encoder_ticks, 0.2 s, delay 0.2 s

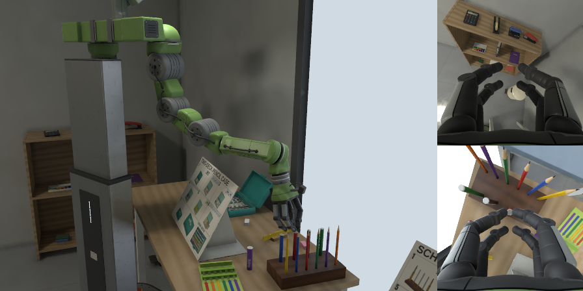R joints 88 13 39 39 152 86 -106, 86 -773 916, -4 -31 -95, -99 12 0, 7, tips 19 -11 147, 18 11 147, -18 11 147, -18 -11 147. L joints 54 -4 75 82 131 132 -118, 379 620 1322, 42 61 -67, 90 -35 25, 25, tips 18 21 147, 18 -20 147, -18 -20 147, -18 20 147. Torso joints 841. Base. Camera -998 -1326 1489, 76 60 -24, 62 -78 0
3053,2197,2491,2487,3780,3029,838,7,19,-11,147,18,11,147,-18,11,147,-18,-11,147,2667,2000,2900,2977,3537,3550,701,25,18,21,147,18,-20,147,-18,-20,147,-18,20,147,841,0,0,2048

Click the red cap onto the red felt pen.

3061,2382,2403,2331,3763,3121,790,0,19,-5,146,18,3,146,-18,3,146,-18,-3,146,2667,2000,2900,2977,3538,3550,700,25,18,21,147,18,-21,147,-18,-21,147,-18,21,147,841,0,0,2048
